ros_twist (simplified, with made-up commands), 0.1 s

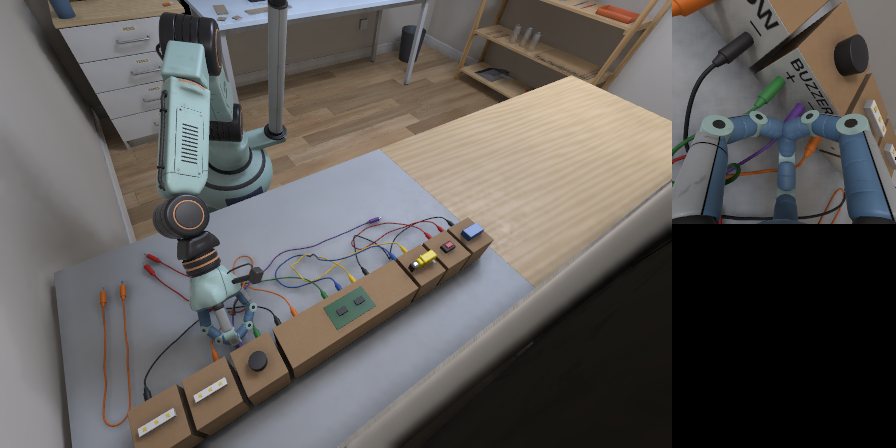R 641 -213 38, 69 -1 -72, 28 -92 29, 0, tips 0 -7 132, 7 3 129, -6 7 134. Base. Camera 885 -189 636, -50 38 -78, 54 84 6

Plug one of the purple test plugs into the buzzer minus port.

twist: {linear: {x: -0.018, y: -0.001, z: 0.000}, angular: {x: -0.01, y: -0.03, z: -0.04}}
gripper: {position: 0.010}
thumb: {thumb_x: 0.000, thumb_y: 0.000, thumb_z: 0.000}
index: {index_x: 0.000, index_y: 0.000, index_z: 0.000}
middle: {middle_x: 0.000, middle_y: 0.000, middle_z: 0.000}
cmd_vel: {linear: {x: 0.000, y: 0.000}, angular: {z: 0.00}}
